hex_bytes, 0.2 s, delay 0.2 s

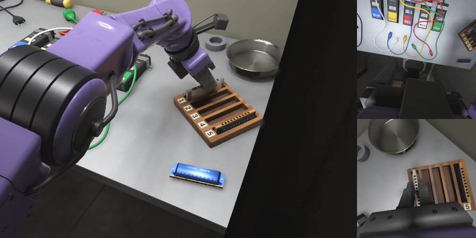R 56 454 571, 41 88 23, 49 0 -87, 18. L -297 199 556, 0 100 0, 90 0 -43, 94. Camera 502, -2 71 70, 100 2 0

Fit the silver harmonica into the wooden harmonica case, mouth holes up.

80990B7EC8027BA802DFD800800800800800800000
